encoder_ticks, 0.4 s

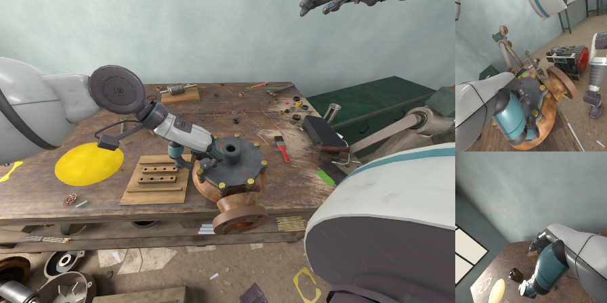R joints 33 137 -50 88 -134 -66 -34, 547 -679 507, 31 87 -38, 94 -34 -2, 84, tips 21 6 153, 30 110 155, 6 110 155. L joints 126 25 -97 117 121 -53 -44, 457 -147 200, -2 -2 -100, 57 82 -3, 14, tips 24 -34 133, 26 -82 136, 9 -54 93. Torso joints 425. Base. Head -38 48. Camera 202 -49 556, 53 -42 -74, -62 -78 0
2427,3610,1478,3048,528,1294,1663,84,21,6,153,30,110,155,6,110,155,3485,2331,945,3378,3425,1448,1552,14,24,-34,133,26,-82,136,9,-54,93,425,0,0,2048,1611,2594

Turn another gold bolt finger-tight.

2427,3610,1478,3048,528,1294,1663,84,21,6,153,30,110,155,5,111,155,3478,2335,925,3389,3389,1482,1591,14,24,-34,134,25,-83,135,9,-54,93,425,0,0,2048,1611,2594
